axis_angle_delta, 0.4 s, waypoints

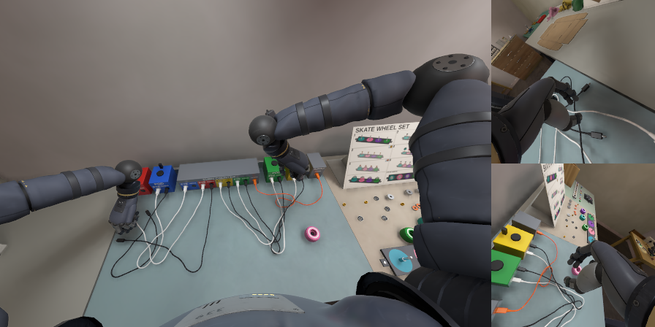R 440 -200 232, 5 -2 -100, -23 -97 0, 25, tips 15 27 125, 24 67 125, 6 67 125, -10 41 66, -22 40 59. L 409 391 63, 2 4 -100, 91 -40 1, 26, tips 15 -26 124, 24 -67 125, 6 -67 125, -10 -40 66, -21 -39 59. Base. Head -7 50. Camera 127 -9 680, 64 -8 -77, -12 -99 0

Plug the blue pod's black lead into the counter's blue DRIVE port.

right position: 0.0 0.0 0.0; gripper: 2.5; thumb: 0.0 0.0 0.0; index: 0.0 0.1 0.0; ring: 0.0 0.0 0.0; little: 0.0 0.0 0.0
left position: 3.2 -3.5 -1.0; rotation: 0.02 0.00 -1.00 20.7; gripper: 2.6; thumb: 0.0 0.0 0.0; index: 0.0 0.0 0.0; middle: 0.0 0.0 0.0; ring: 0.0 0.0 0.0; little: 0.0 0.0 0.0
